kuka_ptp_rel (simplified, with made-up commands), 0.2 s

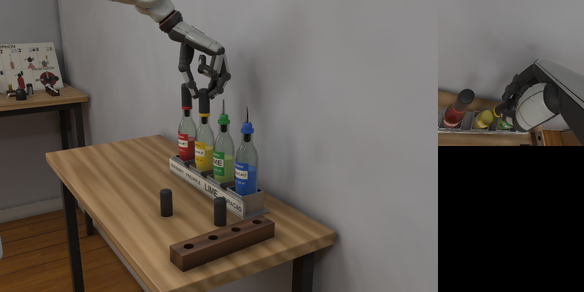R joints 1 15 84 -33 53 16, 741 -41 271, 2 -1 -100, 92 -38 2, 19, tips 22 44 176, 35 83 178, 9 86 177, -14 61 80, -31 59 72. Torso joints 518. Base. Camera 91 -1099 507, 53 80 -30, 83 -55 -1

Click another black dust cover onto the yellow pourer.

PTP_REL {A1 -0.01, A2 0.02, A3 0.18, A4 0.00, A5 -0.22, A6 0.16}
GRIP(5.4)
SET_thumb({thumb_x -2.0, thumb_y -27.6, thumb_z 10.0})
SET_index({index_x 3.5, index_y 14.2, index_z 5.1})
SET_middle({middle_x 0.9, middle_y 12.9, middle_z 5.8})
